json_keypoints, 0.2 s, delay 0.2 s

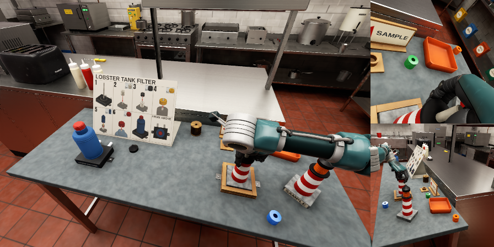R 490 -190 948, -1 1 -100, 59 -80 -1, 41, tips 15 20 124, 24 76 125, 6 77 125, -10 43 56, -22 42 51. Base. Camera 139 -1 1398, 77 3 -64, 3 -100 0
{"arm": {"points": [491.0, -190.9, 1068.3, 471.8, -165.1, 948.7, 508.2, -214.3, 948.0], "thumb": [15.3, 20.1, 123.9], "index": [23.6, 76.1, 125.1], "middle": [5.6, 76.6, 125.1], "ring": [-10.5, 42.5, 55.6], "little": [-22.0, 41.8, 50.8]}, "base": [0.0, 0.0, 0.000]}

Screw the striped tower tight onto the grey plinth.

{"arm": {"points": [489.3, -192.4, 1068.9, 452.5, -184.3, 949.4, 523.3, -197.8, 948.5], "thumb": [15.2, 13.4, 123.8], "index": [23.6, 80.1, 125.1], "middle": [6.6, 81.3, 125.1], "ring": [-10.4, 40.4, 61.7], "little": [-21.0, 39.8, 55.8]}, "base": [-0.1, 0.0, 0.000]}
